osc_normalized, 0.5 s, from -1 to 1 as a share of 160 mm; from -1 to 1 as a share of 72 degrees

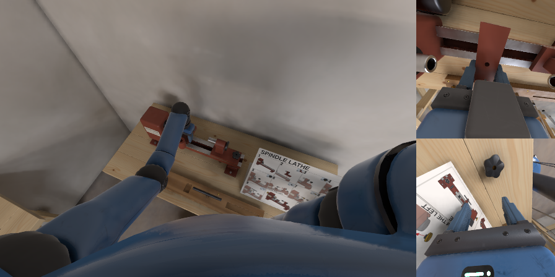R 97 -473 838, -3 19 -98, -72 68 15, 70. L 582 39 914, -1 0 -100, -53 -85 0, 44. Base. Camera 99 -9 1718, 50 -7 -87, -14 -99 0

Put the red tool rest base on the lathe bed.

[0.000, 0.000, 0.000, 0.000, 0.000, 0.000, -0.49, 0.004, 0.000, -0.046, -0.003, 0.002, 0.007, 0.28, 0.000, 0.000, 0.000]
